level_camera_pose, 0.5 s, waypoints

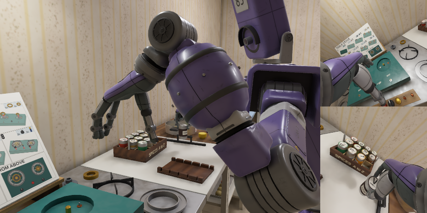R 116 323 1238, 0 100 0, -88 0 47, 25, tips 15 19 124, 16 73 125, 6 44 63, -10 42 56. L -69 146 499, 0 100 0, 93 0 -36, 96, tips 15 12 123, 21 -106 124, 4 -106 125, -13 -107 122. Base. Camera 1292, 0 17 98, 100 1 0
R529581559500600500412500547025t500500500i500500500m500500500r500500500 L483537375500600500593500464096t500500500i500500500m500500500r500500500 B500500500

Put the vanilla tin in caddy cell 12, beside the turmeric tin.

R503573565500600499453500588010t501517496i502484496
